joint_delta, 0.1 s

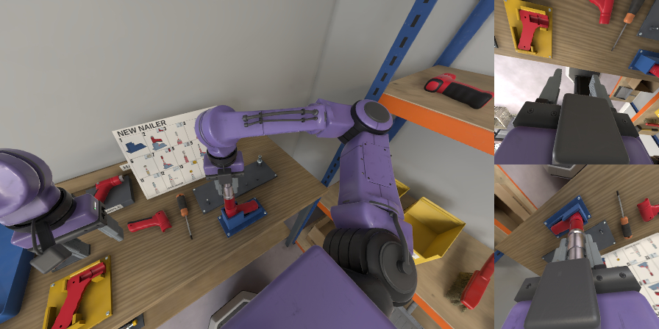R joints 117 54 83 125 -31 -114 -46, 385 -161 224, 0 0 -100, 44 90 0, 33. L joints 142 43 59 119 -25 -98 90, 399 142 252, 2 1 -100, -6 -100 -1, 56. Torso joints 704. Base. Head -34 46. Camera 117 -46 621, 57 -39 -72, -57 -82 0

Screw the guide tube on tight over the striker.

R581489416499502557835468 L500501500500500500500500 E500500
